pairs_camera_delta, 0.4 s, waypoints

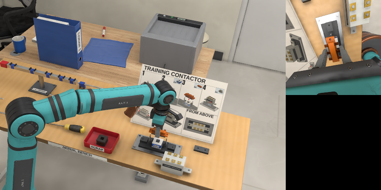R 73 165 1586, -6 78 63, -31 58 -75, 39. Camera 1230, 6 -78 -63

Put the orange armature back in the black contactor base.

position x=+0 y=+4 z=+3 rotation rx=+0.0 ry=+0.0 rz=+0.1 grip=-10
